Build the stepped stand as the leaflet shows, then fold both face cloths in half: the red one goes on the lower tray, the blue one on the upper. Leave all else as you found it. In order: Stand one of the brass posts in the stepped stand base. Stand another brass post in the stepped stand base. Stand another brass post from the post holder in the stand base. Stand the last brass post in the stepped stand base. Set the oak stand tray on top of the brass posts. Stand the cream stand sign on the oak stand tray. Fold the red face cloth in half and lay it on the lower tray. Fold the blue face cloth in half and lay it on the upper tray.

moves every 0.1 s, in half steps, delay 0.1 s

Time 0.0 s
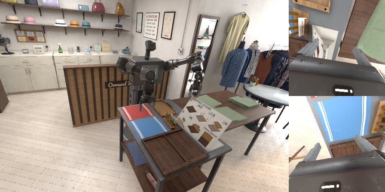C527 R518662506500600500590500544110e464576531 L634652565500600500590500544110e644568625

hold
L489494507
L475484520
L464476531
L459472534
L469480526
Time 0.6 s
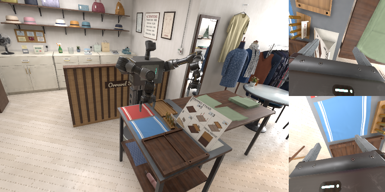C527 R518662506500600500590500544110e464576531 L629649569500600500590500544110e645566627

L483488514
hold
L500500500
hold
B499500499
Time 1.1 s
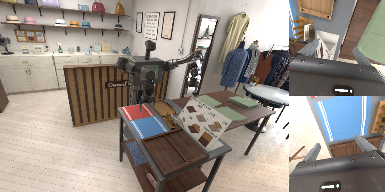C527 R518662506500600500590500544110e464576531 L626647571500600500590500544110e645564629

B495500494
B488500485
B479500474
R493496504 L493496502 B471501464
B462502454
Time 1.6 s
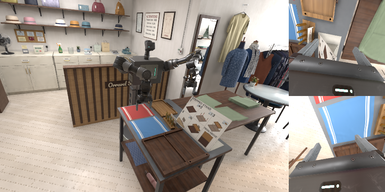C527 R508662511500600500592500539110e457576537 L620648571500600500592500539110e642564628

B456502446
B449503440
R499498504 L499498502 B444503433
B439504426
B436505422
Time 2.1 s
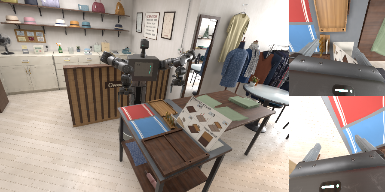C527 R466662540500600500598500518110e424576573 L588647574500600500598500519110e623564625

B433505419
B431505419
B430505417
R503498503 L504500501 B430506416
B432505419
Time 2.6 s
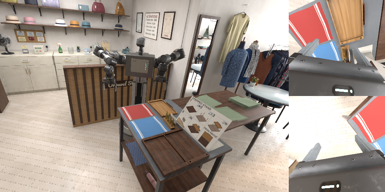C527 R421662593500600500599500488110e391576635 L547647589500600500599500488110e597564627

B436505424
R503500497 L502502499 B439504428
B444504434
L505502497 B450503441
B456503447
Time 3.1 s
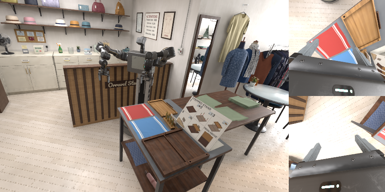C527 R395662650500600500593500462110e378576701 L516647613500600500593500462110e573564636

B463502456
R501502496 L501502496 B470502465
B479501476
R502500492 B488501486
R502502492 L504504495
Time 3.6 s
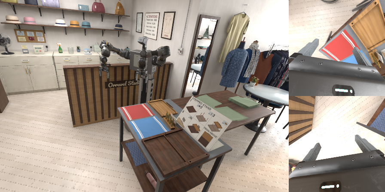C527 R389662681500600500587500450110e378576738 L504647628500600500587500450110e562564644

B504501494
R499502496 B513501490
B522501482
B529500475
R494504498 L495502496 B536500469
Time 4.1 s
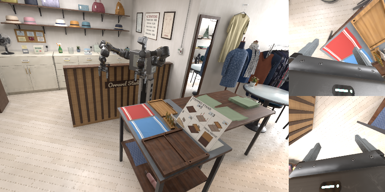C527 R385661678500600500586500448110e377576736 L499647623500600500586500449110e558564640

B544499465
L496500499 B551499462
R498502499 B556498458
B560497456
B565497453
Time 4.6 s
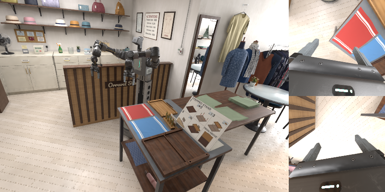C527 R361662673500600500579500439110e360576732 L467647604500600500579500439110e530564616

B569496452
B572496451
B573496450
B574496452
B573496452
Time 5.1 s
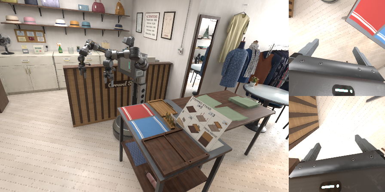C527 R325662670500600500567500426110e335576729 L417647585500600500567500426110e483564586

B572496453
B570496455
B568496457
B564496461
B559497465
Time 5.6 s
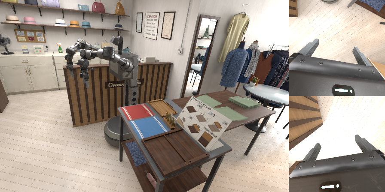C527 R289662674500600500554500416110e309576730 L366647574500600500554500416110e430564564

B554497469
B548498472
B541498476
L504498501 B533498481
B526498485
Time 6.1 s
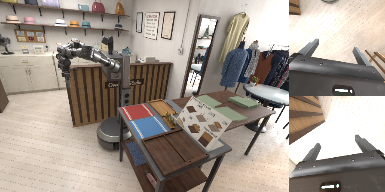C527 R264662679500600500544500410110e290576733 L330647571500600500544500410110e390564553

R504496499 L506498500 B517499491
B509499496
B504499500
B504499504
B509499510
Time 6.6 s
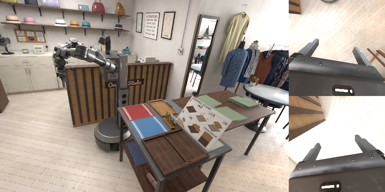C527 R259662679500600500542500409110e284576733 L322647570500600500542500409110e379564550

B514499516
B520499525
R495504494 B525500534
L501500496 B530500542
R502500494 B534501549
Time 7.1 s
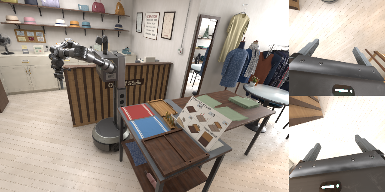C527 R251662665500600500548500412110e274576722 L321647560500600500548500412110e379564545

L503500497 B538501554
B543502561
B547503565
L499502496 B551504570
R501500496 B555504573
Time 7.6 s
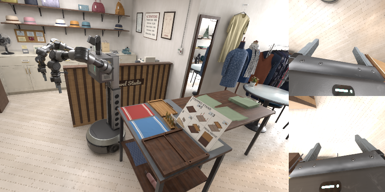C527 R238662624500600500563500423110e252576687 L327647534500600500563500423110e386564531

B558505575
B561506578
B564506581
B567506581
B569507583
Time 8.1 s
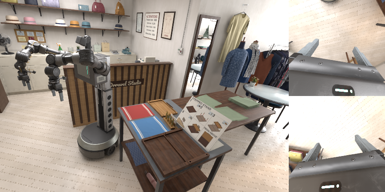C527 R234662562500600500582500443110e231576628 L344647500500600500582500443110e402564513

R501500496 L502502499 B571507586
B572507585
R504498499 B573507585
B573508586
B573507585
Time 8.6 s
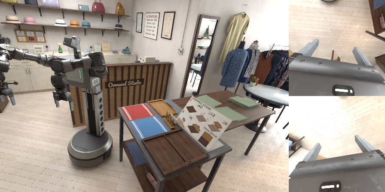C527 R251662490500600500596500471110e227576552 L375647466500600500596500472110e425564497

B574507585
B574507585
B573507586
B571507582
B570507582
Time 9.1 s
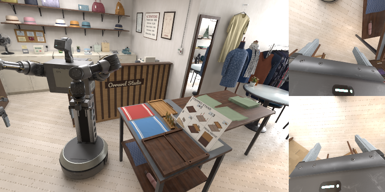C527 R289662426500600500600500503110e247576478 L414647442500600500600500503110e452564488

B568507579
B567506576
B564505571
B561505568
B558505566
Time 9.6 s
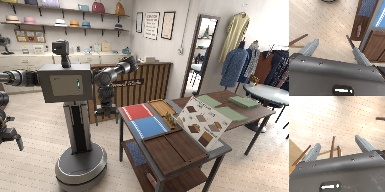C527 R342662381500600500595500533110e286576417 L456647434500600500594500533110e479564489

B555504561
L501498502 B552503555
R498498501 B548503551
B544503547
L498498501 B539502541
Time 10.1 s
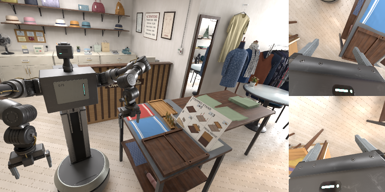C527 R391662358500600500584500554110e330576379 L490647436500600500584500554110e500564495

B535502535
B530501530
R497498503 L498498501 B526501525
B521500518
R496498501 B516500514
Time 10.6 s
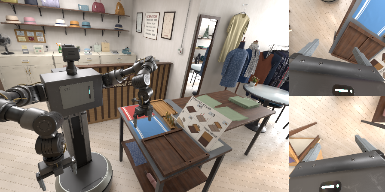C527 R422662350500600500576500565110e361576361 L510647441500600500576500565110e512564501

R494498500 L496498499 B511500510
B506500507
B502500505
B502500508
B504500517
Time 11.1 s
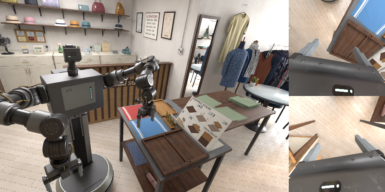C527 R427662348500600500574500567110e368576357 L513647441500600500574500567110e515564501

B508500525
R506502500 L506504502 B511500532
R506502500 B514501539
L501502502 B515501545
R501498502 B517501550
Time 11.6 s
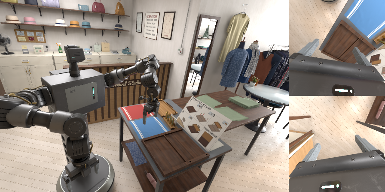C527 R449662351500600500566500575110e386576353 L523647454500600500566500575110e517565512

B520501556
R501498502 L501498502 B522501563
B523502568
B525502574
R501500502 B527502578
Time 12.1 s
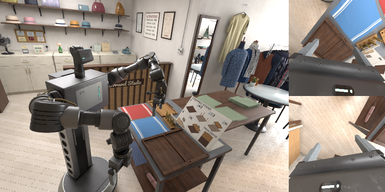C527 R489662365500600500547500588110e425576352 L537647481500600500547500588110e519564536

B527502580
B528502583
B528502583
R499498502 L498500501 B529502584
B528503585
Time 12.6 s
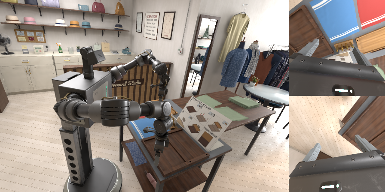C527 R535662395500600500518500598110e478576364 L546647521500600500518500598110e512564567

B527502582
B527502579
B526502576
B525502576
B523502571
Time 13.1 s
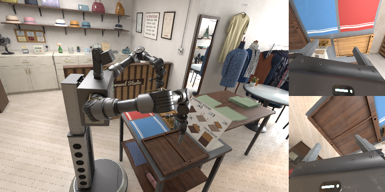C527 R569662437500600500488500599110e524576391 L542647561500600500488500599110e496565595

B522502566
B520502560
B518502553
L501498498 B516502546
R497500495 B513501540
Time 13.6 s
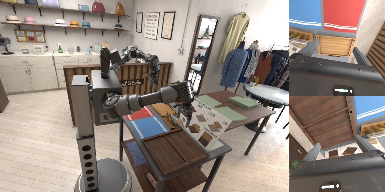C527 R585662475500600500466500594110e553576421 L532647589500600500466500594110e478565613

R499500496 L501498498 B510501531
B508501524
L499498496 B505501517
R499498496 L501500496 B502501509
hold
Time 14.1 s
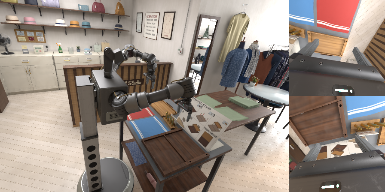C527 R590662490500600500458500591110e564576436 L527647599500600500458500591110e470564619

hold
hold
R499500502
L499500502
hold
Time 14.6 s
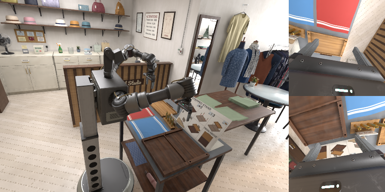C527 R590662490500600500458500591110e565576436 L526647599500600500458500591110e469565619

hold
hold
R495504511500482500479 L485506502500518500500 B500500500
R491510524500462500460 L470514504500538500500
R486518542500438500460 L450524508500562500500
